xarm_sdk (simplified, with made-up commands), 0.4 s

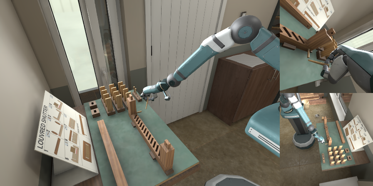R 597 425 107, 35 2 -94, 57 79 22, 0, tips 17 35 106, 19 54 108, 7 45 63. Base. Camera -108 751 649, 79 -31 -53, -40 -92 -5
arm.set_servo_cartesian([596.5, 424.8, 107.0, 166.5, 15.3, 140.4])
arm.set_gripper_position(0)
arm.move_thumb(17.1, 34.7, 106.2)
arm.move_index(18.9, 53.7, 107.5)
arm.move_middle(6.5, 44.7, 63.0)
base.move(0.0, 0.0, 0.0)

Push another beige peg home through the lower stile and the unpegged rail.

arm.set_servo_cartesian([532.7, 423.7, 101.4, 169.4, 1.0, 131.5])
arm.move_thumb(17.8, 39.7, 103.9)
arm.move_index(19.9, 48.8, 104.7)
